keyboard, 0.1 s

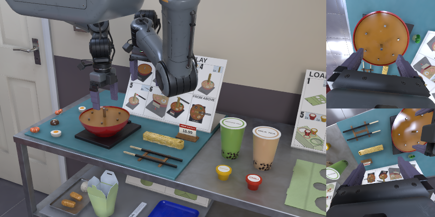R -55 440 1255, 0 100 0, -86 0 52, 94. L -211 541 1285, 3 100 0, 52 -2 85, 94. Base. Camera 1556, 0 40 91, 100 -1 0

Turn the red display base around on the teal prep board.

L> a3 r1 w2 j1
